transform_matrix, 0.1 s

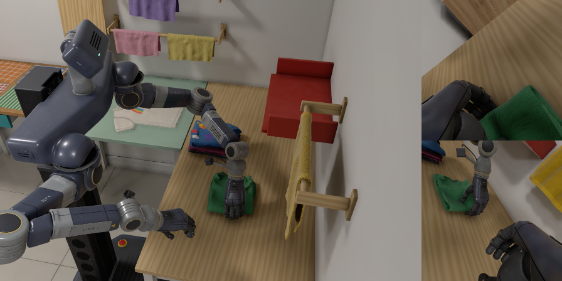R 358 -211 963, 11 10 -99, 76 63 14, 30, tips 15 24 124, 21 69 125, 4 69 125, -13 70 122, -28 72 109. L 494 31 818, -1 11 -99, -7 99 12, 46, tips 15 -17 124, 21 -76 126, 4 -78 125, -12 -78 122, -28 -79 109. Base. Camera 591 -945 1982, -13 75 -64, 99 17 0
right matrix: -0.641 0.760 0.107 0.358 0.768 0.633 0.096 -0.211 0.005 0.143 -0.990 0.963; gripper: 0.030; thumb: 0.015 0.024 0.124; index: 0.021 0.069 0.125; middle: 0.004 0.069 0.125; ring: -0.013 0.070 0.122; little: -0.028 0.072 0.109
left matrix: -0.998 -0.068 -0.011 0.494 -0.069 0.991 0.115 0.031 0.003 0.115 -0.993 0.818; gripper: 0.046; thumb: 0.015 -0.017 0.124; index: 0.021 -0.076 0.126; middle: 0.004 -0.078 0.125; ring: -0.012 -0.078 0.122; little: -0.028 -0.079 0.109
base: 0.000 0.000 0.000

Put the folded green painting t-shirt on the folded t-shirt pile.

right matrix: -0.641 0.760 0.107 0.358 0.768 0.633 0.096 -0.211 0.005 0.144 -0.990 0.962; thumb: 0.015 0.025 0.124; index: 0.021 0.069 0.126; middle: 0.004 0.070 0.125
left matrix: -0.998 -0.068 -0.008 0.495 -0.069 0.987 0.146 0.035 -0.002 0.147 -0.989 0.815; gripper: 0.035; thumb: 0.015 -0.021 0.124; index: 0.021 -0.071 0.125; middle: 0.004 -0.073 0.125; ring: -0.012 -0.072 0.121; little: -0.028 -0.076 0.109
